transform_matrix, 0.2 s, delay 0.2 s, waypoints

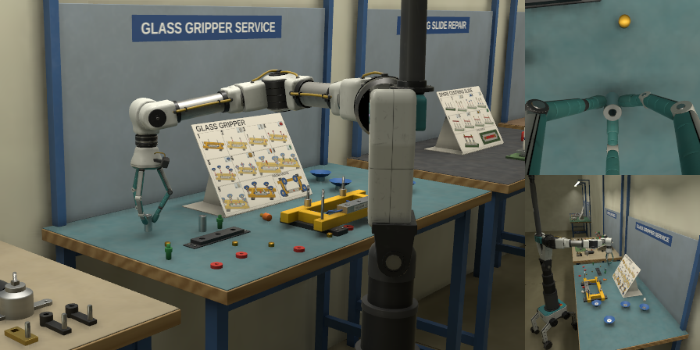R 646 -380 48, 0 0 -100, 93 37 0, 17, tips 0 -15 199, 13 7 199, -13 8 199. Base. Camera 87 1610 618, 12 -97 -21, -99 -13 2
matrix: -0.368 0.930 -0.004 0.646 0.930 0.368 -0.001 -0.380 0.001 -0.004 -1.000 0.048; gripper: 0.017; thumb: 0.000 -0.015 0.199; index: 0.013 0.007 0.199; middle: -0.013 0.008 0.199
base: 0.000 0.000 0.000

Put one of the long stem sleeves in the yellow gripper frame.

matrix: -0.372 0.928 0.007 0.646 0.928 0.372 -0.001 -0.380 -0.004 0.006 -1.000 0.097; gripper: 0.003; thumb: 0.000 -0.010 0.197; index: 0.006 0.003 0.196; middle: -0.004 0.003 0.196
base: 0.000 0.001 0.001
